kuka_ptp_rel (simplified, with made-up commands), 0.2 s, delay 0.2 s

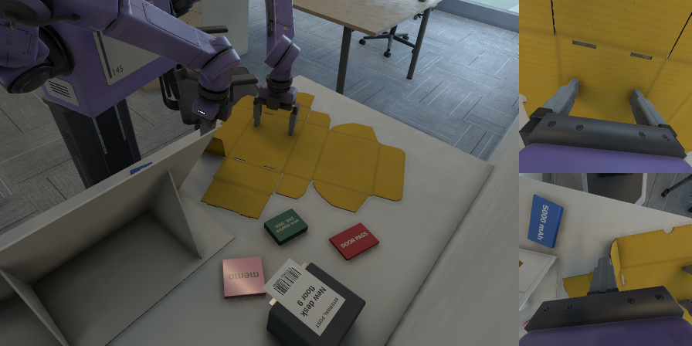R joints 137 15 47 112 -21 -72 73, 380 -59 78, -17 -3 -98, -14 99 -1, 0. L joints 122 35 45 109 -51 -68 -6, 469 149 15, 1 -5 -100, 99 14 0, 94. Torso joints 649. Base. Camera 774 -587 596, -30 65 -70, 88 47 5

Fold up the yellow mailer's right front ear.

R: PTP_REL {A1 -2.92, A2 -4.30, A3 0.45, A4 -2.46, A5 -1.31, A6 2.60, A7 1.07}
R: GRIP(0.1)
L: PTP_REL {A1 -0.04, A2 0.03, A3 -0.03, A4 0.02, A5 -0.09, A6 0.07, A7 -0.01}
L: GRIP(94.0)
